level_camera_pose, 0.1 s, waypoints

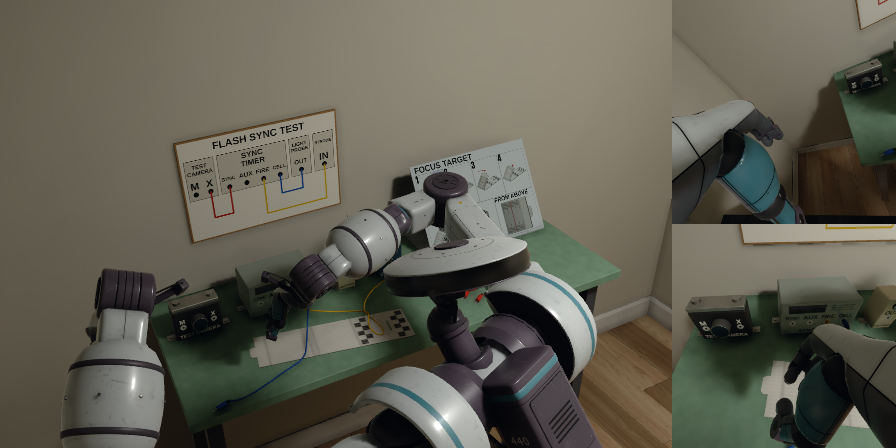R -225 1070 1316, -44 87 -21, -7 20 98, 11, tips 24 36 133, 26 81 135, 9 54 93. L -436 836 960, 0 100 0, 72 0 -69, 119, tips 22 14 152, 30 -130 154, 6 -130 154. Base. Camera 1162, -3 50 86, 100 6 0
R444767579456587479493520598011t500500500i500500500m500500500 L391709490500600500572500431119t500500500i500500500m500500500 B500500500

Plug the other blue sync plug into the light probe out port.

R432768558458585469451508587012i499500500m500500499
